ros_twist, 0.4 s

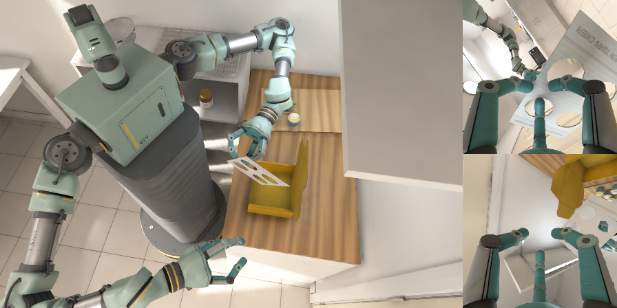R 522 -128 383, 43 84 -32, -80 52 30, 44, tips 0 -30 147, 26 15 147, -26 15 147. L 376 79 365, 8 -97 -22, 5 22 -97, 28, tips 0 23 133, 17 -10 133, -19 -11 133. Base. Camera 602 -230 1099, -31 38 -87, 79 61 -2

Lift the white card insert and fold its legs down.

right_twist: {linear: {x: 0.000, y: -0.001, z: 0.000}, angular: {x: 0.00, y: 0.00, z: 0.00}}
right_gripper: {position: 0.044}
right_thumb: {thumb_x: 0.000, thumb_y: 0.000, thumb_z: 0.000}
right_index: {index_x: 0.000, index_y: 0.000, index_z: 0.000}
right_middle: {middle_x: 0.000, middle_y: 0.000, middle_z: 0.000}
left_twist: {linear: {x: 0.072, y: -0.201, z: 0.086}, angular: {x: -0.42, y: -0.07, z: 0.01}}
left_gripper: {position: 0.013}
left_thumb: {thumb_x: 0.000, thumb_y: 0.000, thumb_z: 0.000}
left_index: {index_x: 0.000, index_y: 0.000, index_z: 0.000}
left_middle: {middle_x: 0.000, middle_y: 0.000, middle_z: 0.000}
cmd_vel: {linear: {x: 0.000, y: 0.000}, angular: {z: 0.000}}
